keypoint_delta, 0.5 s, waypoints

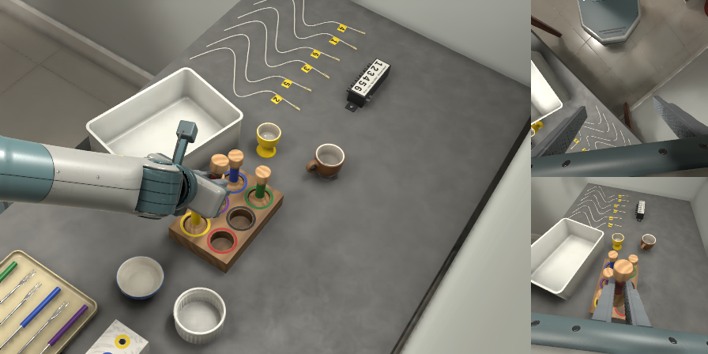R 3 987 728, 32 73 60, 87 2 -49, 17. L -203 861 1310, 0 100 0, -38 0 92, 128. Camera 1182, 7 80 60, 100 -9 0

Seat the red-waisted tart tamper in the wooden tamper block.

R511598464528463521499461538 L500500500500500500500500500
